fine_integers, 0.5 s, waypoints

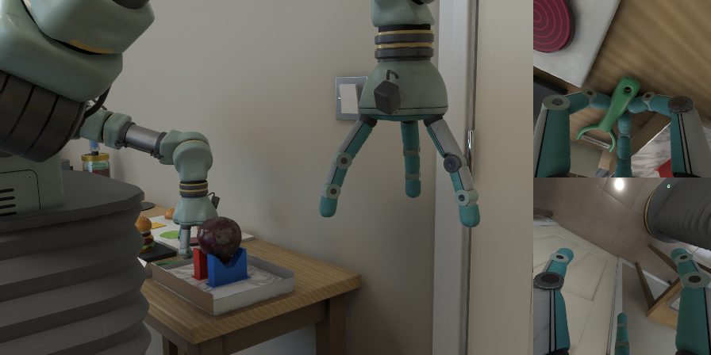R 397 -348 251, 0 0 -100, 0 100 0, 142, tips 0 -82 147, 71 41 147, -71 41 147. L 504 289 0, 0 0 -100, 86 -50 0, 21, tips 0 17 130, 22 -12 132, -13 -3 130. Base. Camera -84 -739 386, 60 78 -17, 79 -61 -3
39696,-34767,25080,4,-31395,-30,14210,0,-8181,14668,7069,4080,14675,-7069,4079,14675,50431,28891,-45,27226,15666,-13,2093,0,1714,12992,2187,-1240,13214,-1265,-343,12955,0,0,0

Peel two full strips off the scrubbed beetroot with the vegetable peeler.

39699,-34746,25085,-5,-31399,-28,14210,0,-8180,14669,7068,4079,14675,-7068,4079,14675,50616,27889,6379,27216,15672,-24,593,0,1387,12838,885,-508,12558,-445,-326,12475,15,26,0
